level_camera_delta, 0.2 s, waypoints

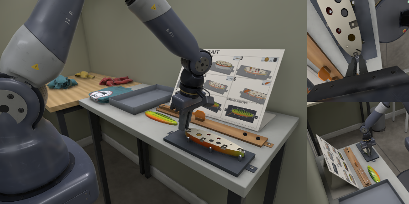R 86 288 558, -13 98 15, -76 0 -65, 10. Base. Camera 332, -2 33 94, 100 6 0

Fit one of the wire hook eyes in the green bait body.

R500501499499500500512 B500500500
